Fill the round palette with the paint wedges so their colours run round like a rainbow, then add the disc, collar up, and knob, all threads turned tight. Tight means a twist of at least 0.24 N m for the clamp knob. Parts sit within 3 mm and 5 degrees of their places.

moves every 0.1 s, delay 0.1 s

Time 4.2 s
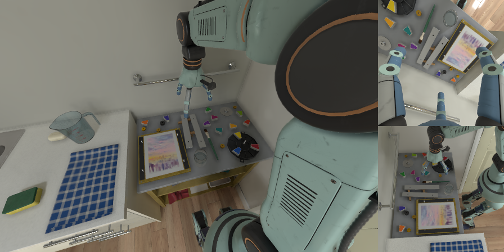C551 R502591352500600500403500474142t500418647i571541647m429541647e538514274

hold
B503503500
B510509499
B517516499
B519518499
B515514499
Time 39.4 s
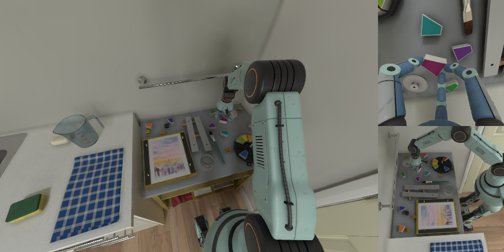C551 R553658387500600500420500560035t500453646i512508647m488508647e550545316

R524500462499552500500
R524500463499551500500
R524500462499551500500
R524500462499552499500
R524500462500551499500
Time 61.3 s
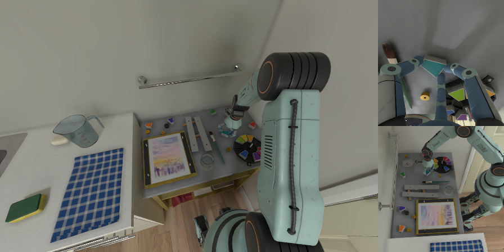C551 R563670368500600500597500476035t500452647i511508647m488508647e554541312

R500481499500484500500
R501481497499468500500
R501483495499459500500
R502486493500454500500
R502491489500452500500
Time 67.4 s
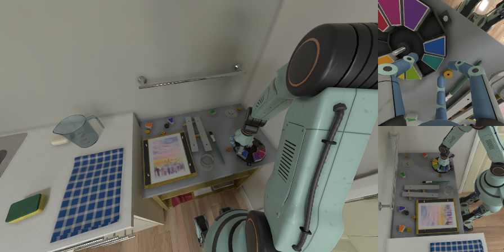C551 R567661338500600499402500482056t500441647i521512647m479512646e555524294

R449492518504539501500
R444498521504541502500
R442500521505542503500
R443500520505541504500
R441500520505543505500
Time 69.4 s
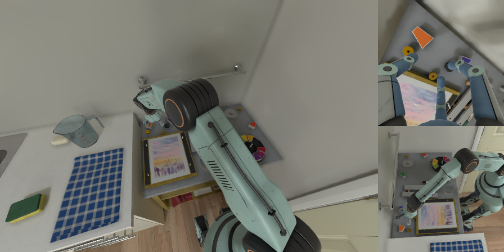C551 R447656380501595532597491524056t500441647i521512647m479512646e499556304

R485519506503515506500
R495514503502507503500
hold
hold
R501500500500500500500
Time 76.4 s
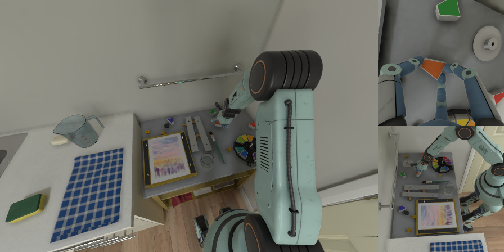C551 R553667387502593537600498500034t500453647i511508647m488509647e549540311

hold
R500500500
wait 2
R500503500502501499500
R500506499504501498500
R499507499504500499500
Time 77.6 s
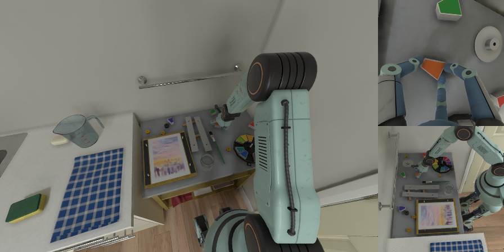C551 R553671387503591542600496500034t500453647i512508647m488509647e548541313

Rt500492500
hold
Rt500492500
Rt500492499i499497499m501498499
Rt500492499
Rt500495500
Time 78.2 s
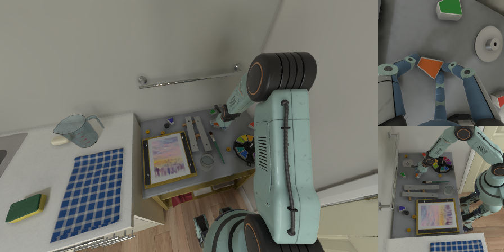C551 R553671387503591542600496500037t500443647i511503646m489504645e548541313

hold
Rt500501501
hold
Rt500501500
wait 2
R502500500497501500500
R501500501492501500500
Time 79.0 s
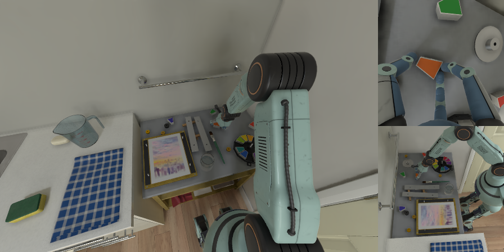C551 R553671387504591541600496499039t500439647i511503646m490504645e548541313

R499499502486501501500
R498499502482500502500
R499498503480500503500
R500499503481501502500
R500499502484501502500
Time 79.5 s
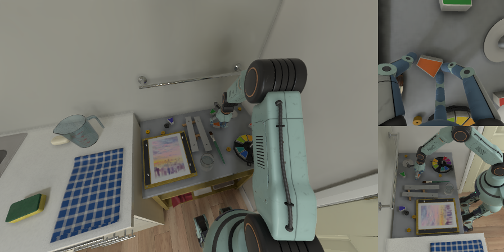C551 R553670387501599513600499499039t500439647i511503646m490504645e549546316

R500499501489501501500
R500499500
hold
hold
hold
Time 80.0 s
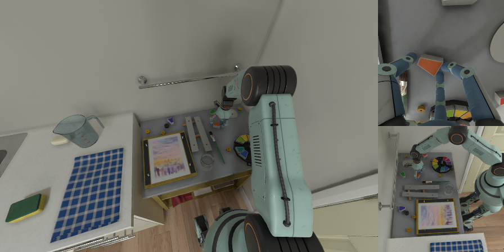C551 R552670387500600500600500498039t500439647i511503646m490504645e550552320

Rt500509500
hold
Rt500509500
Rt500509500
Rt500509499
hold
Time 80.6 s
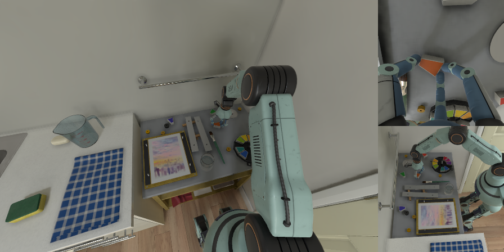C551 R552670387500600500600500498034t500448647i511504646m490505645e550552320

Ri500497499m500498500
Rt500506500m500497500
hold
hold
R500492500
R502482499499498500500
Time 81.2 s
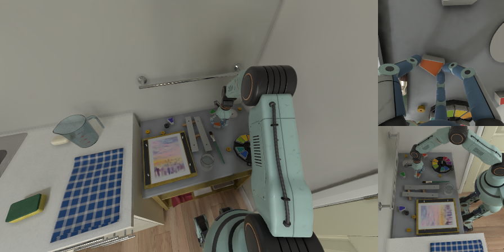C551 R552670387500600500600500498034t500449647i511505646m490505646e550552320

R510473494500493500500
R520471488500488500500
R535478480500483500500
R546490474500480499500
R551497471501479499500
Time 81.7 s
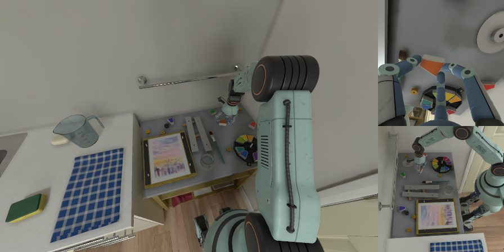C551 R561658382500600501599500515034t500449647i511505646m490505646e554542313

R552499470500479499500
R553500470500479499500
R551501472500480499500
R550501472500480499500
R546503474500481499500
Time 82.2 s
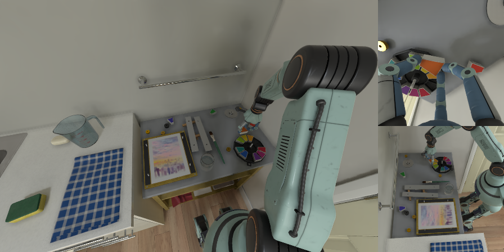C551 R586657368501600502588498548034t500449647i511505646m490505646e566535306

R534507480500486499500
R520511488500492499500
R509510496
R503507499500499499500
hold
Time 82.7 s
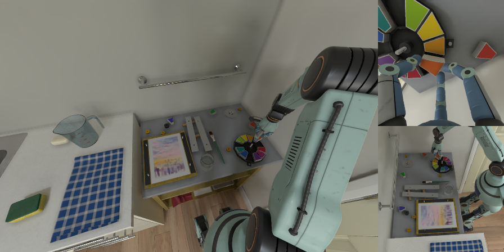C551 R605661358501600503573497568034t500449647i511505646m490505646e574536304

R499501500
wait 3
R500500500
hold
hold
R500504500499500499500
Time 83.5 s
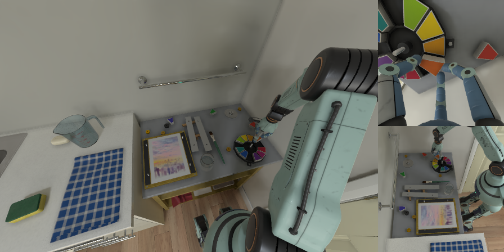C551 R605662358501600503573497568034t500449647i511505646m490505646e574536304

R499507500
R499508501499500499500
R500508500499500499500
R500506500
R500505500
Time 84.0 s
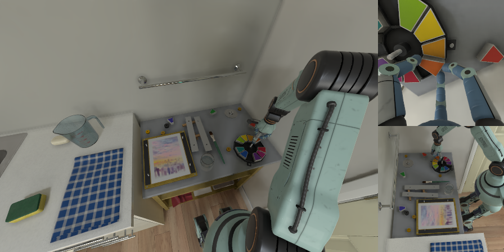C551 R604666358503600501573497568034t500449647i511505646m490505646e574538306

R500504500
R500504500
R500503500
R500502500
R500501500
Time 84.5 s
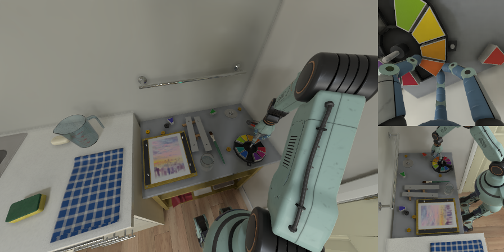C551 R604668358503600501573497568034t500449647i511505646m490505646e574540307

hold
hold
Rt500492500i502501500m498501500
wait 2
Rt500495500i502501500m498501500
Rt500499500i502501500m498501500
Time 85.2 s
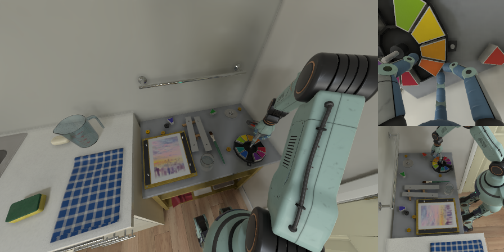C551 R604668358503600501573497568041t500442647i512506646m488506646e574540307

Ri502501500m498501500
Rt500502500i502502500m498501500
Ri502502500m498502500
Ri502502500m498502500
Ri502502500m498502500
Ri502502500m497502500
Ri502502500m497502500
Ri503502500m496502501
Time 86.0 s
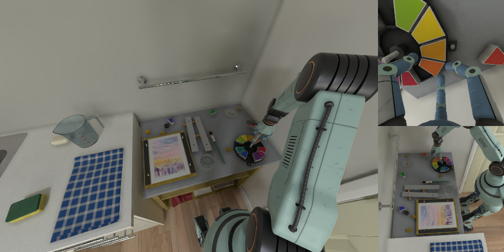C551 R604668358503600501573497568048t500442647i517509646m484510646e574540307

Ri503502500m496502501
Ri503502501
Ri503502500
hold
hold
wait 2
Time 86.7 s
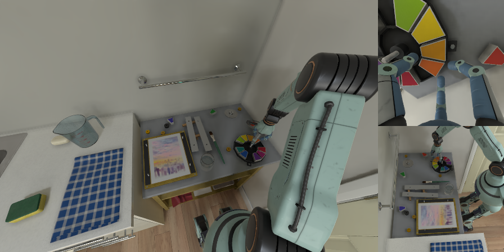C551 R604668358503600501573497568055t500442647i522512646m480512647e574540307

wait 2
R499491501
R495483505501500501500
R483482517503499503500
R471487531505499504500
R463493539506500505500
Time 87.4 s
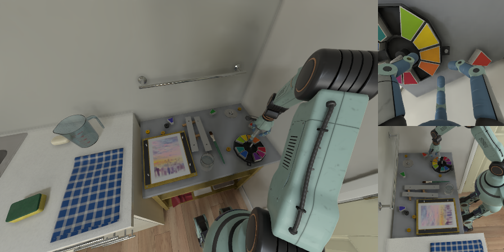C551 R599662363501600504572496569055t500442647i522513646m479512647e572537306

R459497543507500506500
R459500544507499507500
R459500544507499507500
R459501544507499507500
R458500544508499507500
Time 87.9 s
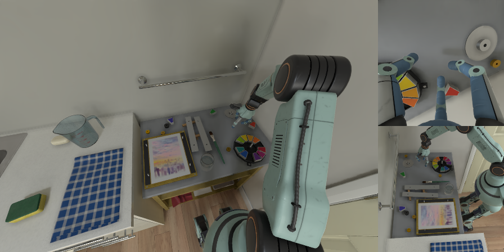C551 R577661387490598516572496569055t500442647i522513646m479512647e565542312

R459500544508499507500
R458501544508499506500
R460502543508499506500
R461503541507499506500
R472507531506500505500
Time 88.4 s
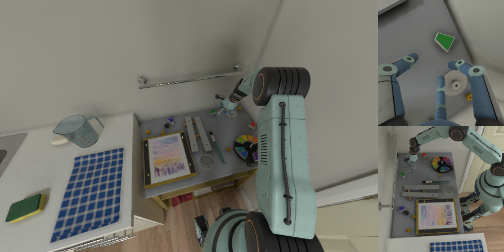C551 R555661410478594528571496570055t500442647i522513646m479512647e558553320

R483511519504500503500
R492508509
R498503503501500501500
hold
hold
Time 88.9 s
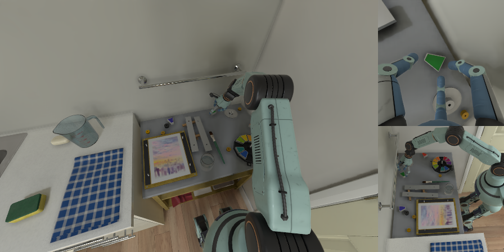C551 R548664418475591532572496570055t500442647i522513646m479512647e556560325

hold
hold
Rt500498500i498499501m502499501
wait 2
Ri498499501m502499501
Ri498499501m502499501
Rm503498500
Ri497498500m504498499
Ri497498500m504497499
Ri496498500m504498499
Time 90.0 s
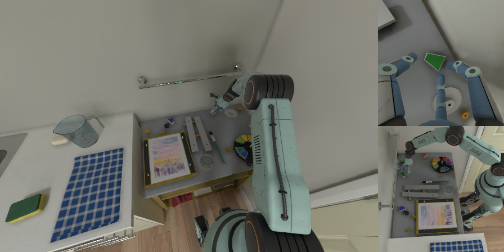C551 R548664418475591532572495570051t500440647i518511648m484510648e556560325

Ri496498499m504498499
Ri496497499
hold
hold
R499503503
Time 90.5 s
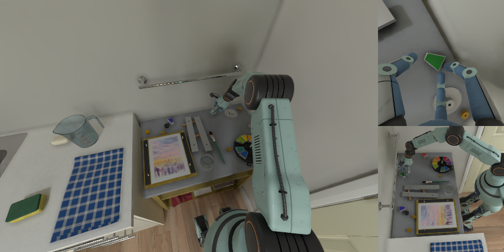C551 R548664418475591532572495570043t500440647i513507647m488507647e556560325

R498505506
R498507508
R499509508
R499509505
R499509503
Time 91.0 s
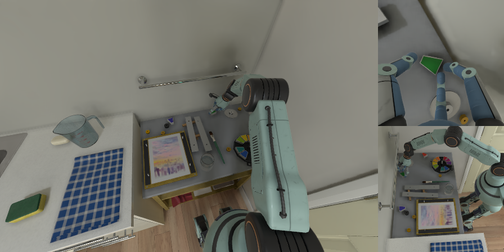C551 R547667420475591532571496570042t500440647i512507647m488507647e556565327

R500507501
R500506500
R500504500
hold
hold
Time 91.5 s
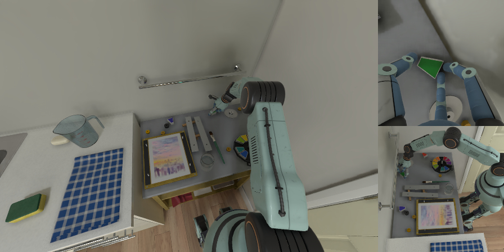C551 R547671421475591532572495570042t500440647i512507647m488507647e556567328

hold
Rt500509501
hold
Rt500509500
Rt500509500
Rt500509500
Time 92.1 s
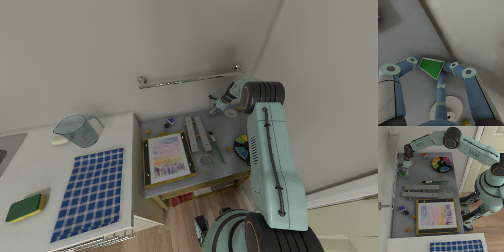C551 R547671421475591532572495570037t500448648i512507647m488507647e556567328

Rt500509499i499500499
Rt500510499m499498499
Rt500510499i499498499m499496499
Ri499495498
Ri499494498m502494498
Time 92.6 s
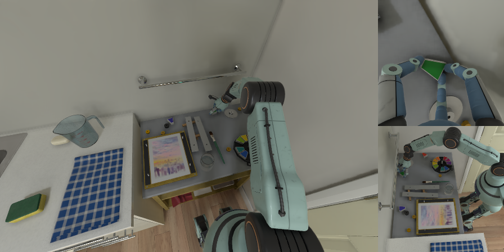C551 R547671421475591532572495570035t500453648i512510647m488509647e556567328

Ri498494498
hold
R500499500
R500493500500498499500
R501487499500494498500
R502484493499484494500
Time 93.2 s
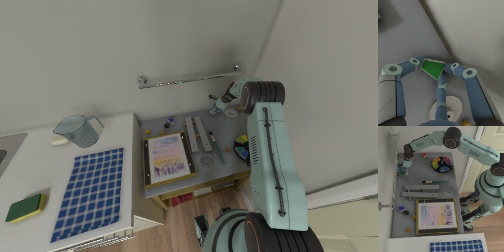C551 R547670421475591532571495571035t500453648i511509647m488509647e555567327

R505486486498474490500
R506489481497467489500
R507493478496464490500
R508497476496463492500
R508498475496462493500
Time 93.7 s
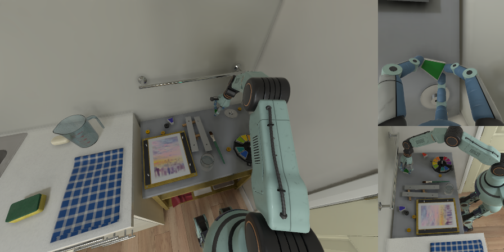C551 R550663413478596517528490595035t500453648i511509647m488509647e556563326

R508499475495462494500
R508500476495462496500
R508501476495462498500
R507500475494462500500
R507500475494463501500
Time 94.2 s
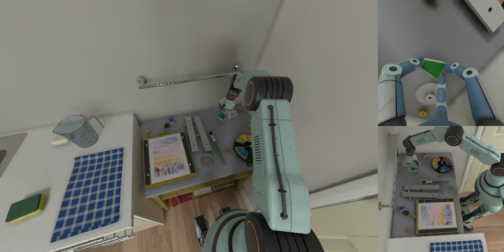C551 R554663399482598495457497590035t500453648i511509647m488509647e557562325

R508501476494463503500
R508501476493462505500
R507501476493463506500
R507502476492464507500
R507504477492466509500
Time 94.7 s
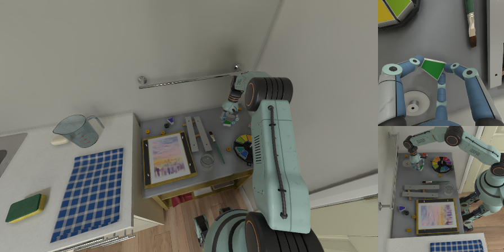C551 R559663385487595472409500541035t500453648i511509647m488509647e557563326

R506508482494474508500
R504510489496484505500
R502509494498492502500
R500506498
R499504500
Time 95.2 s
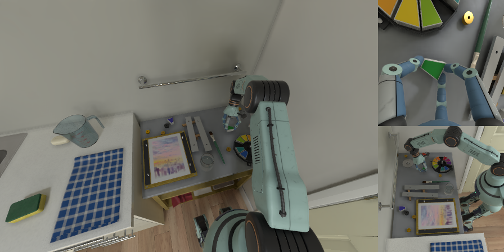C551 R562667376491591459400491502035t500453648i511509647m488509647e558566327

R500502501500500500500
R500501500
hold
hold
hold
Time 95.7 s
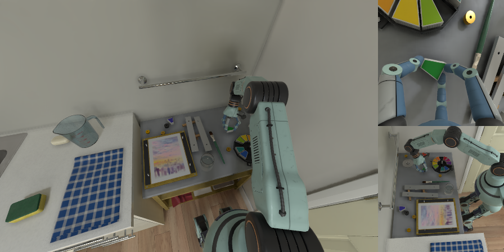C551 R561668376491591459400491502035t500453648i511509647m488509647e558567328

hold
R500502500500500499500
R500505499500499498500
R499506499
R499505499500500499500
R500504500
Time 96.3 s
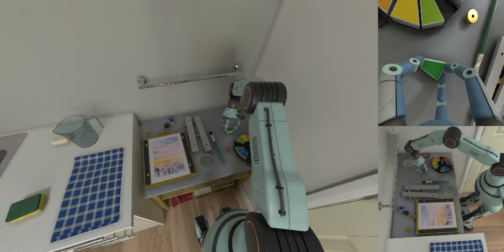C551 R561670376493591459400492501035t500453648i511509647m488509647e557568328

R500503500
hold
R500501500
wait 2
Rt500492500
hold
Rt500492500
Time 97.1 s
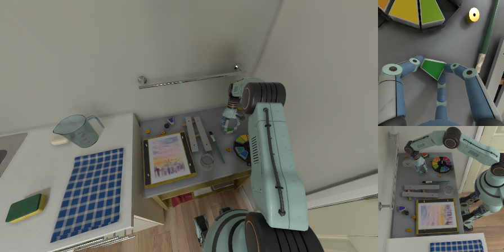C551 R561671376493591459400493501035t500453648i511509647m488509647e557568328

Rt500492499
Rt500492499
hold
Rt500497500
Rt500500501
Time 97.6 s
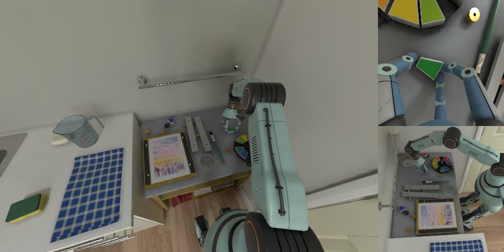C551 R561671376493591459400493501040t500438647i510504645m489504645e557568328

Rt500501500
Rt500502500
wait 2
R500500500504500499500
R500499500508501499500
R500498499513501498500
R500498499517501496500
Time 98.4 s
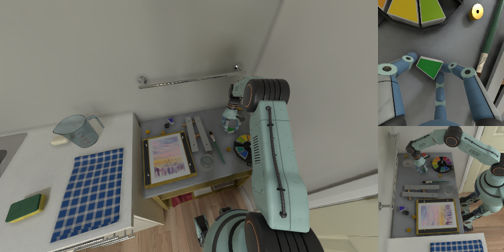C551 R561671376494594466400494501039t500439647i510504645m490504645e557564326

R499497499519501496500
R499497499519502496500
R500498499516501497500
R500499499511501498500
hold
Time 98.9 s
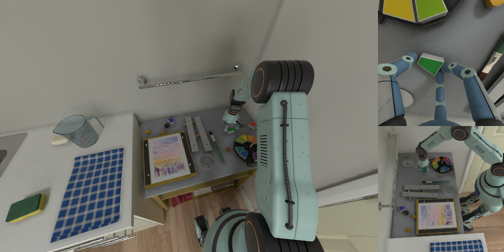C551 R561670376500600497400500502039t500439647i510504645m490504645e554547317

hold
R500500500500500500500
hold
Rt500509500
hold
Rt500509500
